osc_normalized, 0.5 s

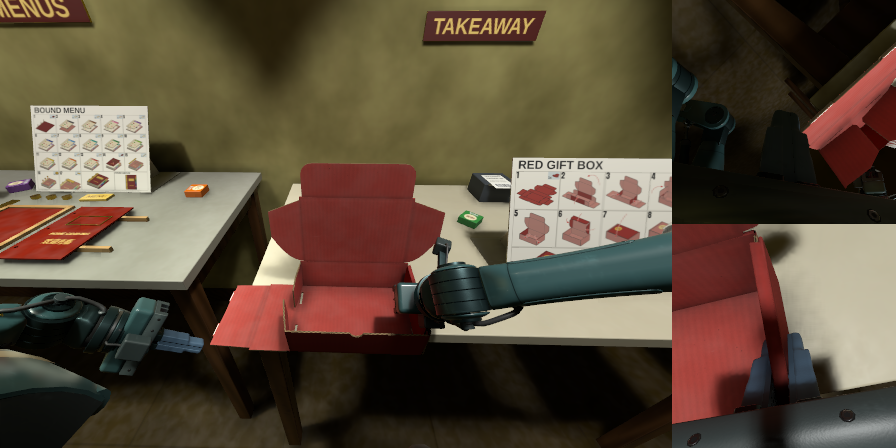R 474 -30 39, 55 15 -82, 26 -97 0, 9. L 288 359 -1, 40 -63 -66, 66 -30 69, 0. Base. Head 17 34. Camera 114 25 454, 80 24 -56, 29 -96 0

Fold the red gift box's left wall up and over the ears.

[0.000, 0.000, 0.000, 0.000, 0.000, 0.000, 0.92, 0.148, -0.200, 0.133, 0.003, -0.013, -0.015, 1.00, 0.000, 0.000, 0.000, 0.000, 0.000]
